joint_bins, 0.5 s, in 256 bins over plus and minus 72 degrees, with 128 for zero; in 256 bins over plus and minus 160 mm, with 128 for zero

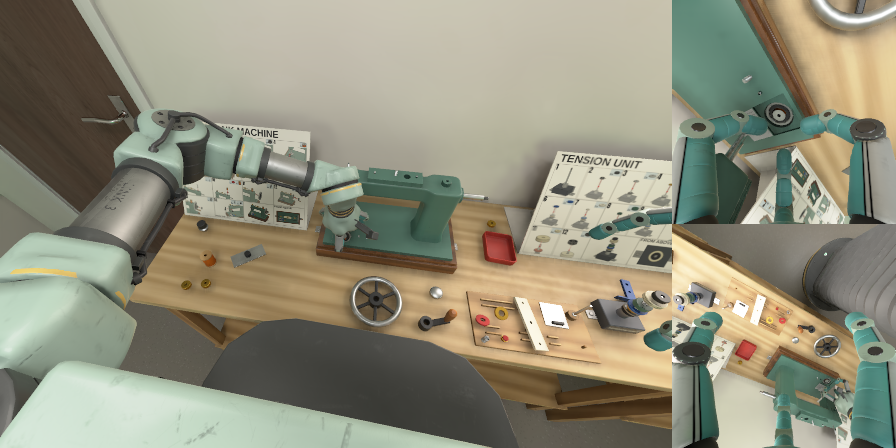R joints 102 75 -70 132 -122 144 95, 303 -351 398, 0 0 -100, 0 100 0, 142, tips 0 -82 147, 71 41 147, -71 41 147. L joints 85 20 -112 97 -136 77 -115, 528 67 104, 25 0 -97, -97 -1 -25, 40, tips 0 28 133, 24 -14 133, -24 -14 133. Torso joints 463. Base. Head 10 52. Camera 100 11 692, 61 11 -79, 17 -99 0

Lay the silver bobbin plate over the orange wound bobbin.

128 128 128 128 128 128 128 255 128 128 128 128 128 128 128 128 128 141 147 130 156 133 138 136 72 128 128 128 128 128 128 128 128 128 128 128 128 128 128 128
